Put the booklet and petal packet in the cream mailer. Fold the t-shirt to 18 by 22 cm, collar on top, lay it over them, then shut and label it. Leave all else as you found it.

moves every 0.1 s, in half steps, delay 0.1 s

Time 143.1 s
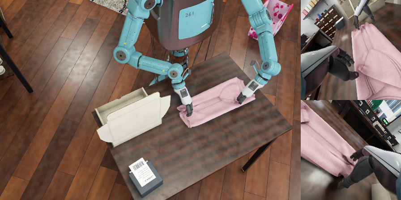C559 R540825437500600499542499409088t515495625i521598626m504599626e461771487 L616817446495599509569497572030t515476625i521430626m504430625e636755526

R501484496t500503500i500497500m500496500
R502486491t500507499i500492499m500496500
R502488485i500499499m500495500
R503492481t500506499i500495500m500491500
R504494478t500501500i500496500m500495500
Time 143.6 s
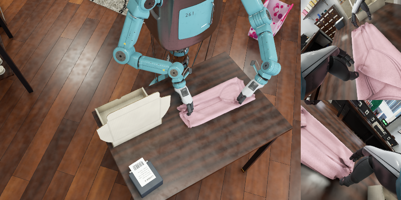C559 R540821435500600499542499409072t515504625i521590626m504593626e461771485 L616817446495599509569497572030t515476625i521430626m504430625e636755526

R505500480t500502500i500496500m500495500
R506510484t500503500i500497500m500495500
R503518489t500502500i500496500
R501520496t500502500
R500522500t500503500
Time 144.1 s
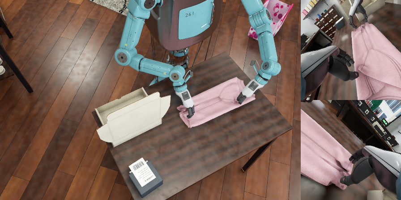C559 R541822431500600499542499409061t515508625i521585626m504584626e463771483 L616817446495599509569497572030t515476625i521430626m504430625e636755526

R500522500
R500520500t500502500i500498500m500498500
R500516500t501510499i500492499m500494499
R500512500t500501500i500499500m500499500
R500508500t500508499i500495499m500496499
